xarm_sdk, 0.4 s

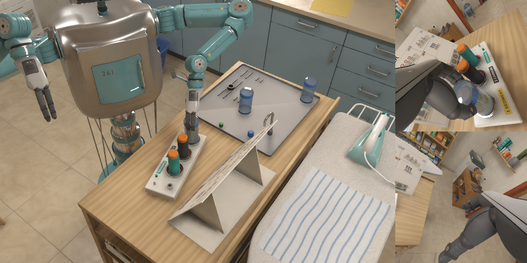R 442 -273 444, 0 0 -100, 100 0 0, 96, tips 15 -12 123, 21 106 124, 4 106 125. L 400 190 140, -1 -1 -100, -90 45 1, 51, tips 16 -14 124, 24 -80 125, 6 -79 125. Base. Camera 1342 -221 1142, -63 29 -72, 43 90 0
right.set_servo_cartesian([441.7, -272.6, 443.6, 179.8, -0.1, 90.1])
right.set_gripper_position(850)
right.move_thumb(15.0, -12.0, 123.1)
right.move_index(21.2, 105.6, 124.3)
right.move_middle(4.0, 106.3, 125.3)
left.set_servo_cartesian([400.3, 189.7, 140.1, 179.5, -0.6, -116.5])
left.set_gripper_position(452)
left.move_thumb(16.2, -13.5, 124.2)
left.move_index(24.2, -79.6, 125.4)
left.move_middle(6.5, -79.5, 125.0)
base.move(0.0, 0.0, 0.0)

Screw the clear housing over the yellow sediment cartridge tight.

right.set_servo_cartesian([442.3, -272.8, 443.1, 179.9, 0.0, 90.1])
left.set_servo_cartesian([401.5, 190.2, 140.0, 179.7, -1.1, -149.3])
left.set_gripper_position(321)
left.move_thumb(15.9, -30.7, 121.5)
left.move_index(23.3, -70.2, 124.5)
left.move_middle(6.3, -70.1, 123.1)
base.move(-0.1, 0.1, 0.0)
